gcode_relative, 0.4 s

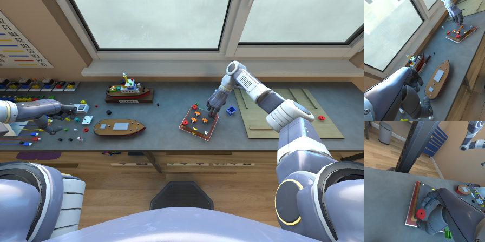R 520 -185 59, 0 0 -100, -74 67 0, 33, tips 15 23 124, 24 71 125, 7 71 125, -10 40 66, -22 39 60. L 344 421 232, 0 -1 -100, -88 48 0, 21, tips 17 -22 107, 17 -72 108, 6 -43 74, -10 -40 66, -21 -39 60. Base. Head 0 57. Camera 103 1 632, 54 0 -84, 0 -100 0

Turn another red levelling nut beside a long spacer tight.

T1 G91 G1 X0.9 Y0.1 Z-2.2 A0.0 B-0.5 C1.1 S27.8
T1 M100 (thumb) 0.5 4.8 -0.1
T1 M100 (index) 0.1 -3.7 0.0
T1 M100 (middle) 0.1 -4.7 0.0
T2 G91 G1 X-0.1 Y-0.4 Z0.2 A0.0 B0.0 C0.0 S20.6
